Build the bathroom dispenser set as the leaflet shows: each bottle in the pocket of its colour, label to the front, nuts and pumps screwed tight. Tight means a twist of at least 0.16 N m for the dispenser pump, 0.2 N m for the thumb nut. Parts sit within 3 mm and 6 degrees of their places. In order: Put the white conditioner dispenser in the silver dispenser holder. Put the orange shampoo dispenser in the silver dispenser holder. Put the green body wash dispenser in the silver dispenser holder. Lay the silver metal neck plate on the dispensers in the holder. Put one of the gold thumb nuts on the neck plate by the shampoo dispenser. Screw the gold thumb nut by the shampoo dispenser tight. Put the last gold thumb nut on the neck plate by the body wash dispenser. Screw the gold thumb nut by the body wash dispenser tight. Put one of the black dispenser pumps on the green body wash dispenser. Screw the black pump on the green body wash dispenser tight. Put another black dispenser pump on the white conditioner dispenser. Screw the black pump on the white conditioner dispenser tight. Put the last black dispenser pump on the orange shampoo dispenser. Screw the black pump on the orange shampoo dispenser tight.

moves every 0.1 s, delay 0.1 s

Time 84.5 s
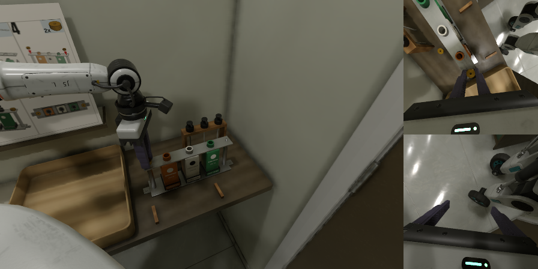C540 R539727144471594520510482598128e528596142 L457613347500600500481500402025e391535312 E532540

L500500500500550500500
L500500500500550500500
L500500499500550500500
L500500499500550500500
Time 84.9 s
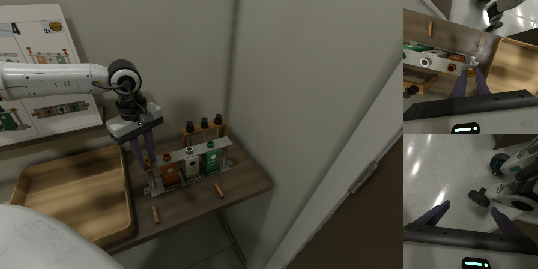C540 R539727144471594520510482598128e528596142 L457613347500600500418500442025e391536312 E532540

L500500499500550500500e499499499
L500500499500550500500
L500500499500551500500
L500500499500551500500
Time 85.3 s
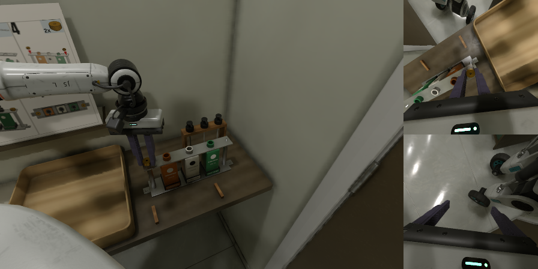C540 R539727144471594520510483598128e528596142 L457613347500600500401500516025e391535312 E532540

L500500499500550500500e499498499
L500500499500546500500
L500500499500529500500
L500500499500510500500
